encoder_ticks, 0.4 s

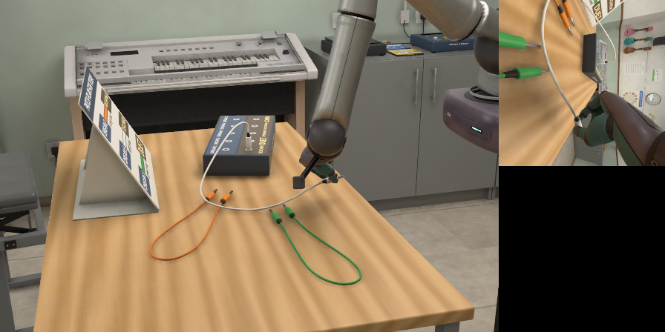R joints 0 58 8 105 115 -70 -71, 397 -116 57, -60 -34 -72, 45 -89 5, 0, tips 15 37 124, 17 59 126, 7 44 65, -9 40 58, -21 41 52. Torso joints 761. Base. Camera 873 1288 615, -19 -92 -34, -98 21 -3
2044,2703,2140,3241,3362,1256,1239,0,15,37,124,17,59,126,7,44,65,-9,40,58,-21,41,52,761,0,0,2048

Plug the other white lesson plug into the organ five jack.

2184,2644,2061,3189,3362,1334,1306,0,17,54,118,19,41,119,7,45,62,-10,42,56,-21,42,51,761,0,0,2048
